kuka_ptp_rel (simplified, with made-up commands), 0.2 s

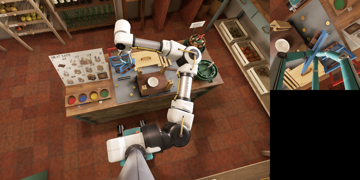R joints 103 30 -82 103 102 -101 49, 559 -62 310, 0 -1 -100, 90 43 -1, 1, tips 0 -10 199, 4 4 199, -4 4 199. Torso joints 371. Base. Camera 56 -17 1070, 35 -7 -93, -21 -98 0

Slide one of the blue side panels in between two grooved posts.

PTP_REL {A1 3.91, A2 3.19, A3 -1.32, A4 2.72, A5 3.70, A6 -0.15, A7 -13.30}
GRIP(25.5)
SET_torso({t1 1.6})
